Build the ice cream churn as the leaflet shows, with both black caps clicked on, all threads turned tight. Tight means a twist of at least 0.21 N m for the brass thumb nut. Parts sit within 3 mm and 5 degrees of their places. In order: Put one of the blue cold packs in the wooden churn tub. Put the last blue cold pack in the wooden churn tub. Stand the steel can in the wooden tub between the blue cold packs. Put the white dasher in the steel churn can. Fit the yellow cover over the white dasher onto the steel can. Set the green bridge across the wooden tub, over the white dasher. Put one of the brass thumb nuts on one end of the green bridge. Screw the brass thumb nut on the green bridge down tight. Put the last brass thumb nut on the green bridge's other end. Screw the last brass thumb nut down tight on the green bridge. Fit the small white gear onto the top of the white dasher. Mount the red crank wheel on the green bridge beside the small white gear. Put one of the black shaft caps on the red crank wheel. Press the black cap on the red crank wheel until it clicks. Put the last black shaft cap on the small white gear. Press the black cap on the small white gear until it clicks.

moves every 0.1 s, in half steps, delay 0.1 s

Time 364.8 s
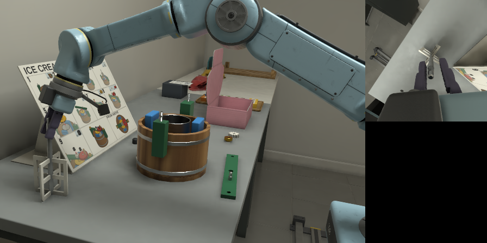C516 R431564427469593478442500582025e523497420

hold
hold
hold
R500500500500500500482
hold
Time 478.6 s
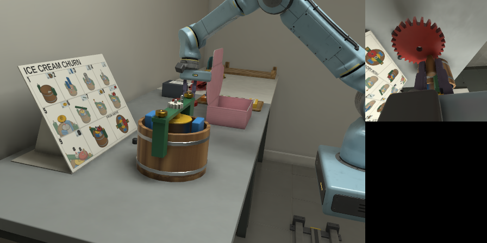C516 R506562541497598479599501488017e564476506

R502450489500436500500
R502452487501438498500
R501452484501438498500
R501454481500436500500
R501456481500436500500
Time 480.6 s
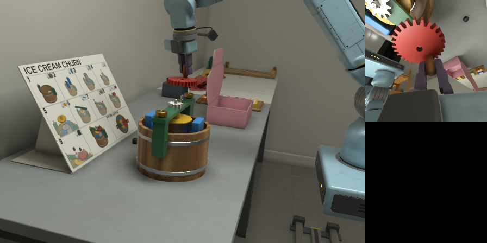C516 R506536504515598515430500572017e575462492

R501530481500488500500
R499520494500498500500
hold
hold
R502498501
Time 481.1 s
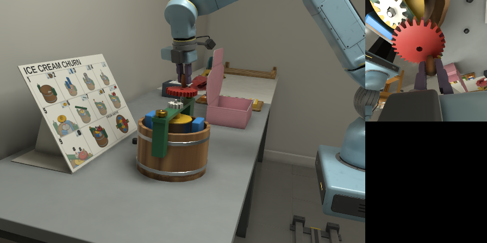C516 R505541500513598516423500564017e575462491

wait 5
R500500500
R500504500
R500512500
R500516500
R502520501
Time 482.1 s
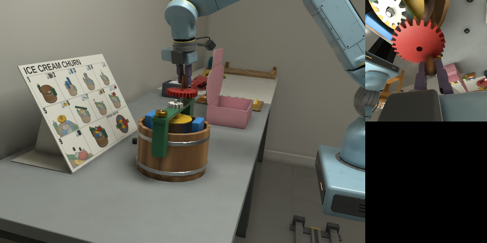C516 R506542500513598516424500564017e574462491

R502522501
R500520500e492504494
R498516499
hold
R500502500
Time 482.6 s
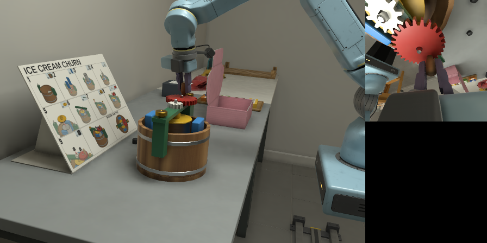C516 R506548500513598516424500565017e572463490

hold
hold
R500500500500500500515
hold
hold
hold
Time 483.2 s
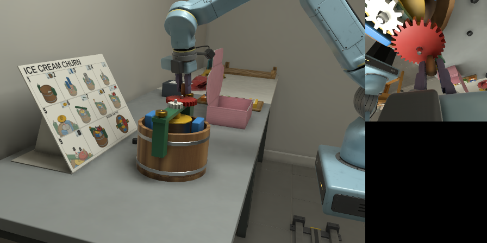C516 R506548500513598516424500564024e572463490

hold
hold
R501490498
R502474497
R491456503497500501500
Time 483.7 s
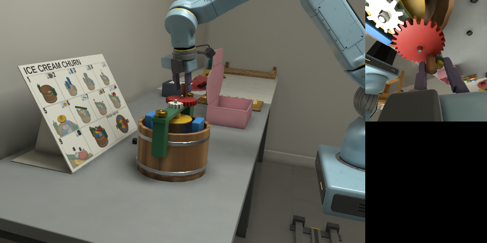C516 R506547500513598516424500565032e573463490

R470442516496500502500
R443450534490502508500
R414474548484504513500
R401504556480506518500
R400528555479506520500
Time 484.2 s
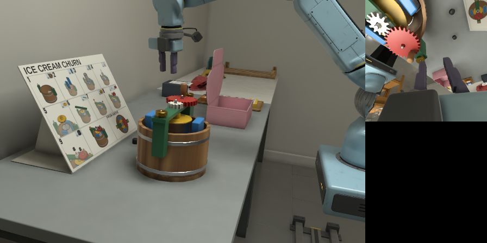C516 R491536508506600507425500566032e569467495

R413552547478506521500
R430584535478506521500
R450606524478506521500
R466614515478506521500
R477620509478506521500
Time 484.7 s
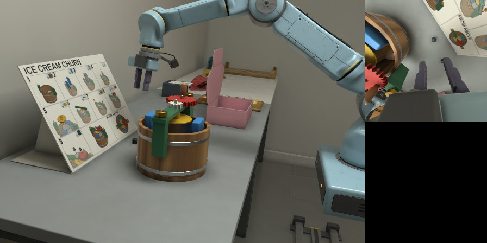C516 R472556518487598487428500570032e557485509

R483620503481506521500
R490612500484504516500
R496602499491504510500
R498582499496502507500
R499558497
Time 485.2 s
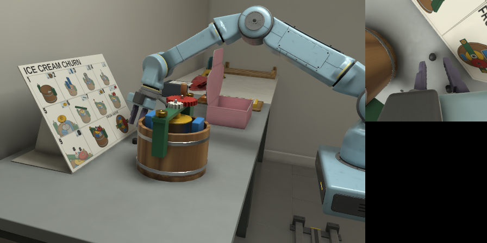C516 R468585519473593474431500572032e554499522

R500534500
hold
hold
hold
hold
hold
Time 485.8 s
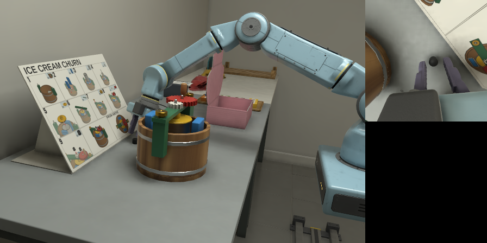C516 R468591519472593474431500572032e553503523

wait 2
R499516502
R499532502
R498528503
R498512503
hold
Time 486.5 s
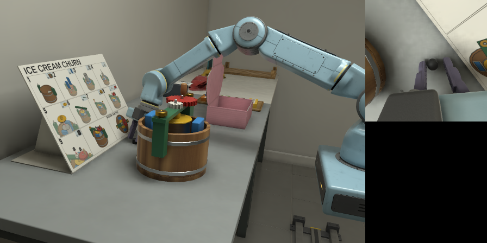C516 R468596519473593474431500572032e551506524

hold
hold
R500500500500500500480
hold
hold
hold
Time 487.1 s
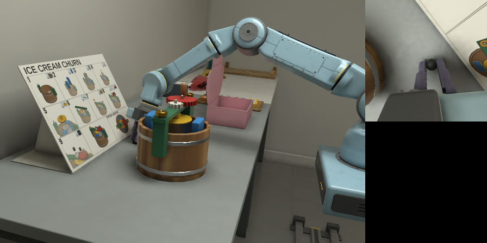C516 R468596519472593474431500572019e551507524

hold
hold
R500490500500500500490
R500470500
R500444500
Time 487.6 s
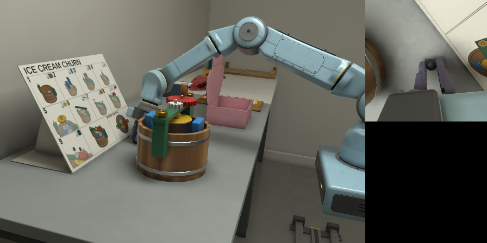C516 R468594519473593474431500572018e551506524

R500420500
R504402498500496500500
R506390494500492500500
R510384492500488500500
R516384487498488499500
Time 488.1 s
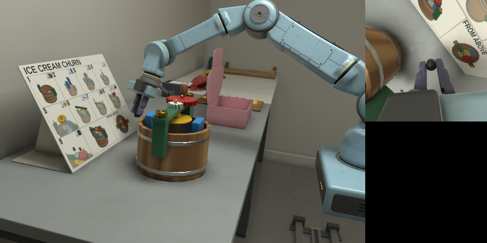C516 R469569519473592473428500570018e557494521

R525386481498488499500
R536390471500486500500
R551408460500486500500
R570434446501488498500
R583462438501488498500
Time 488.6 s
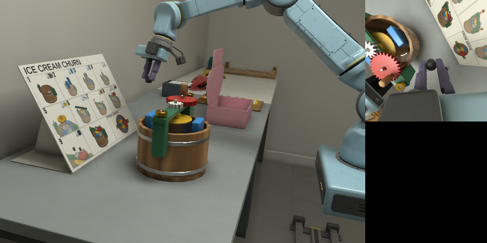C516 R477543512476592470421500561018e568476517

R591484429498488499500
R586506433498490499500
R576522441500492500500
R554530459500494500500
R527534482
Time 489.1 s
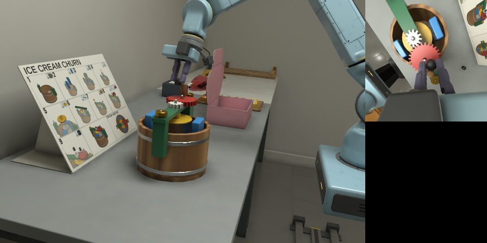C516 R502541493480593468415499553018e585459510

R506526494
R501512498
R501502498
hold
hold
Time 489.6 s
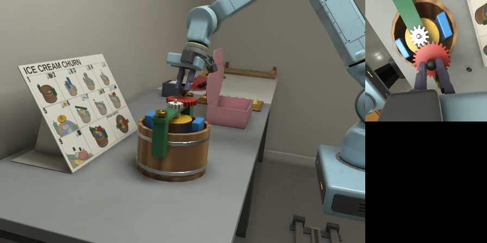C516 R504545492480593468415500552018e586459510

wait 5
R500502500
R500506500
R500510500
R500514500
R499516502
R500514500
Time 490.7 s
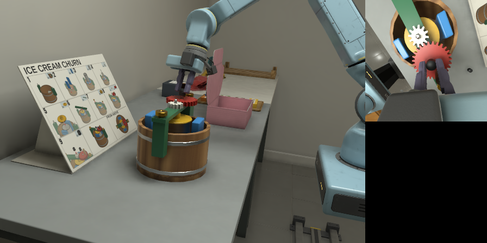C516 R504547492480593468415500552018e585459510

R500508500
hold
hold
R500502500500500500513
hold
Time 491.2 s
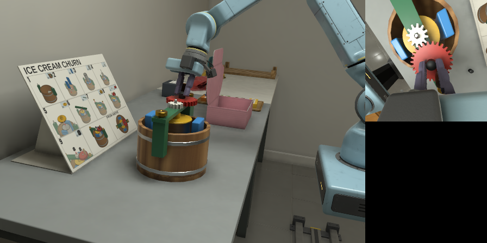C516 R504549492480593468415500552018e584460511

R500500500
hold
R500490500
R500476500
R494476501
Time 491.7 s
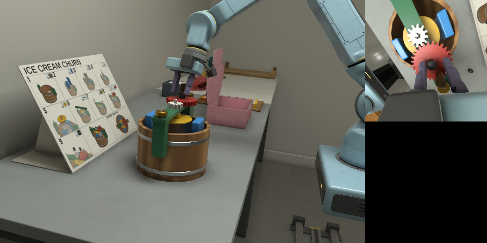C516 R504548492480593468415500552031e584460511

R481490507
R477506509
R488516504
R497518501
R498524499
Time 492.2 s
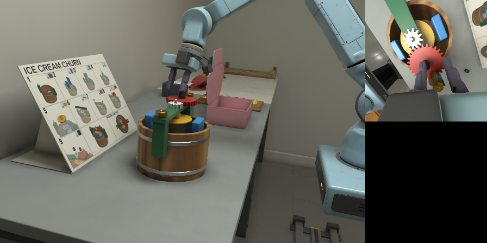C516 R501546493480593468415499552031e583461511

R498528499
R497530498
R497532498
hold
hold
R497512501
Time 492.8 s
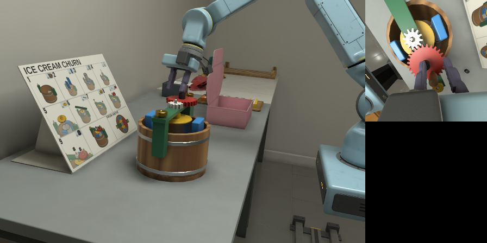C516 R501546493479592468415499552031e582461511

R498488506
R494456523504492498500
R489430545509482497500
R481442574517466492500
R477468595525452488500
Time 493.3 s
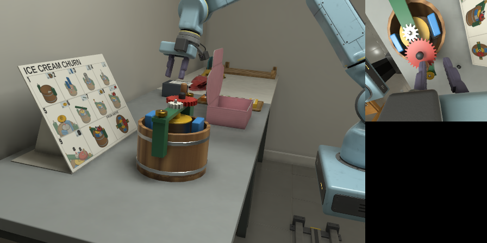C516 R499536500485595471410499543031e584461511

R474488603528446490500
R474496603531444494500
R474510606533444498500
R473524600531444501500
R474542591531444504500
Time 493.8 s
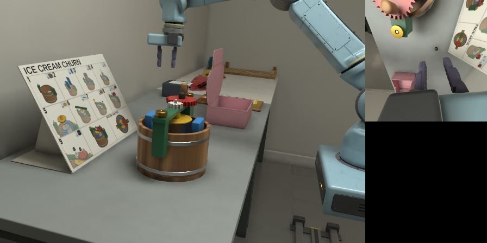C516 R492534526499600493400499499031e572472517

R474560581532444507500
R477578566531444511500
R481588553529444515500
R486596539527444518500
R485600526524444521500
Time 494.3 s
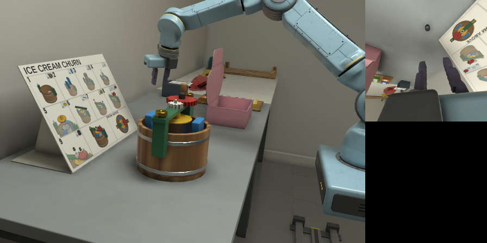C516 R485554548486597521417500444031e569479523

R489606517521446522500
R492608509517450521500
R494606501509466516500
R498598496503484509500
R499572497
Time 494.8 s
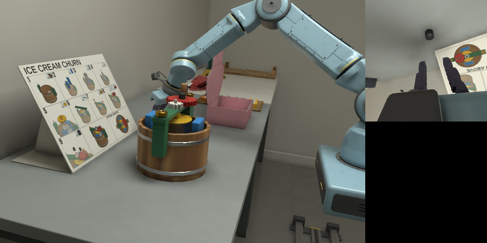C516 R483582552461589525447500415031e567486530

R501546498
R501522498
R501508498
hold
hold
hold
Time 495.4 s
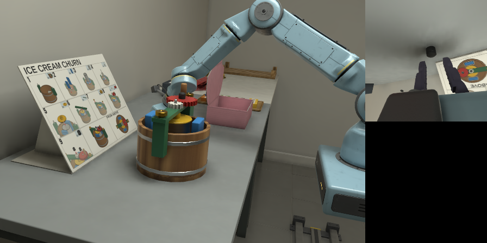C516 R483591552460588525447500415031e563491529

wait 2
R498516499
R498530499
R498528499
R498510499
R499504497
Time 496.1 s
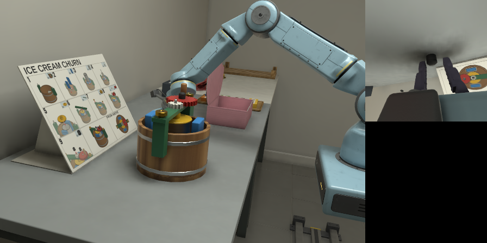C516 R482596551460588525447500415031e561494528

hold
R500500500
hold
R500500500500500500480
hold
hold
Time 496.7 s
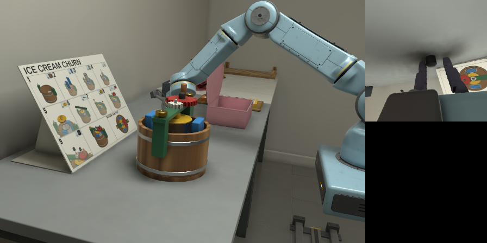C516 R482596551460588525447500415029e560494528

hold
hold
hold
R500496500500500500490
R500478500
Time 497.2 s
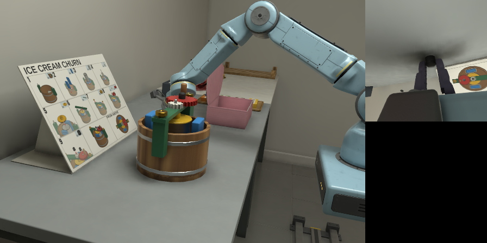C516 R482596551460588525447500415018e560494528

R500454500
R500424500500498500500
R499402497
R502384489500494500500
R503378481500492500500
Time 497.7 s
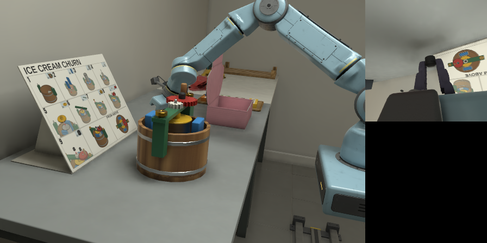C516 R482580551460588524448500415018e567486529

R507380468500490500500
R509386455498490499500
R514396437498490499500
R517410417500490500500
R521434401500490500500
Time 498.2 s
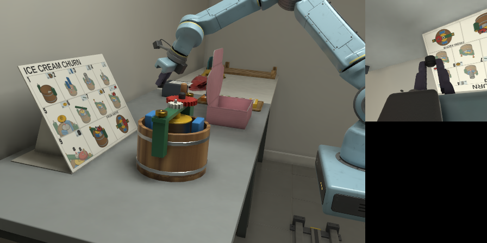C516 R485548540458588520456499410018e581469525

R525458389500490500500
R525478381500490500500
R526492375500490500500
R527500378501490498500
R527504381500490500500
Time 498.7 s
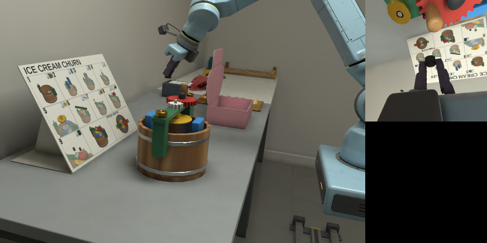C516 R492538509455588516465500406018e588457509

R525512389498492499500
R521524408498494499500
R513532446
R507532476
R502522494
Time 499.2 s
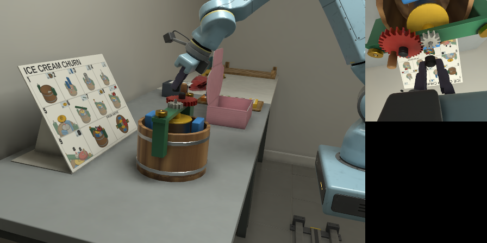C516 R498542483455588513471500404018e587454497

hold
hold
hold
hold
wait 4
R498502499
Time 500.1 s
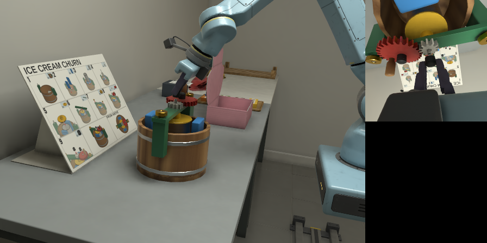C516 R498545482455588513471500404018e586455497

R498506499
R500512500
R502516501
R499516502
R500516500
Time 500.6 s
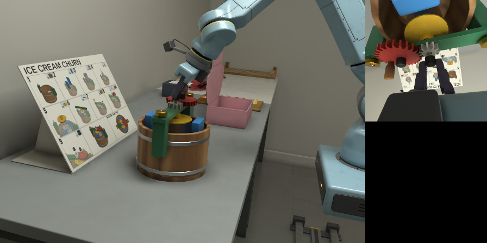C516 R498547482455588513472500404018e585456497

hold
hold
hold
R500500500500500500513
hold
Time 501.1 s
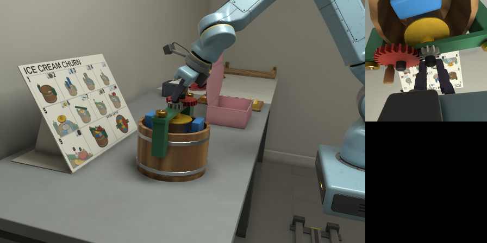C516 R498549482455588513471500404018e584456496

hold
hold
R500498500
R500484500
R498472499
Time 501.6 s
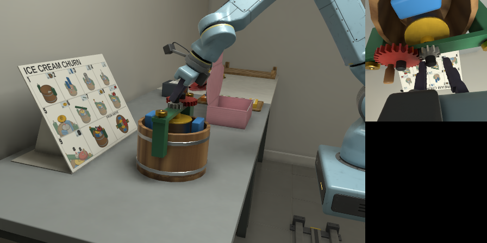C516 R498548482455588513471500404031e584456496

R493482488
R489500481
R490512483
R494516494
R497520501
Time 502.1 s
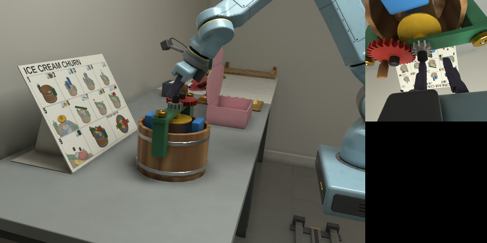C516 R496546479455588513472500404031e584456495

R497526501
R497530501
R497532501
hold
hold
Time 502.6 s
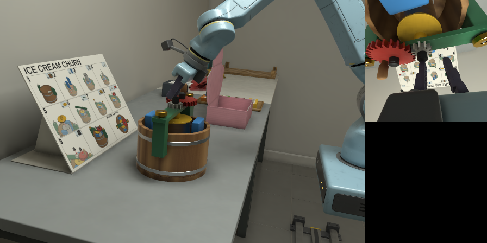C516 R496546479453587514472500404031e583456495

R499516502498500496540
R503496499
R510466500
R524436500
R552428501500500500500
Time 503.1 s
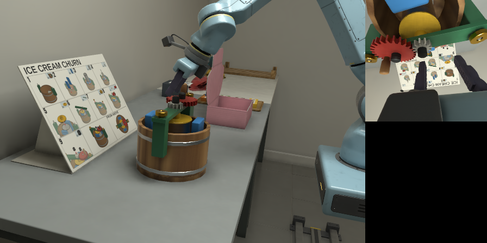C516 R498542479455588513472500404058e586455495

R574436502
R575446503
R564460502
R546472500
R532482500
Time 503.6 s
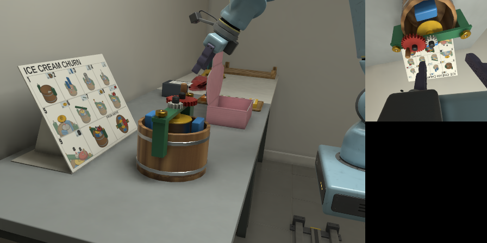C516 R514527479455588513472500404071e607445491

R514492500
R504498501
hold
hold
hold
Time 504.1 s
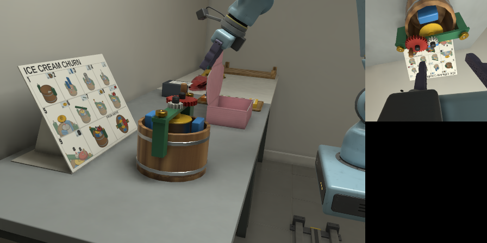C516 R518525479455588513472500404071e612443489

hold
hold
hold
hold
hold
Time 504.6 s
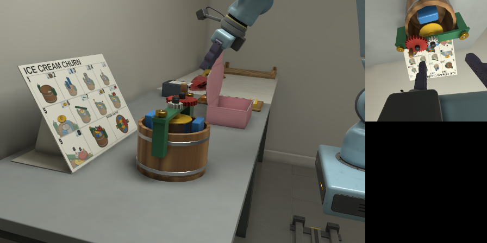C516 R518525479455588513472500404071e612443489

done
